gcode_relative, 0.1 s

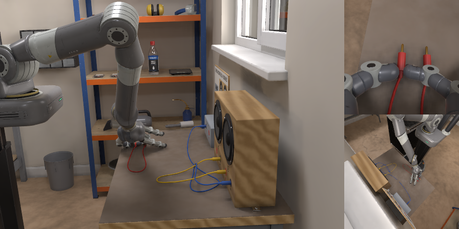R 413 304 9, 8 68 -72, 99 1 12, 5, tips 0 -16 158, 30 121 160, 0 13 161, -30 123 158. Camera 500 -1142 537, 5 96 -26, 100 -6 -3

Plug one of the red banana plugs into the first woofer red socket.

G91 G1 X0.0 Y0.0 Z0.0 A0.0 B0.0 C0.0 S0.0
M100 (thumb) 0.0 1.5 -3.1
M100 (index) 0.0 -1.9 1.4
M100 (middle) 0.0 -4.7 -4.5
M100 (ring) 0.0 -1.8 1.3
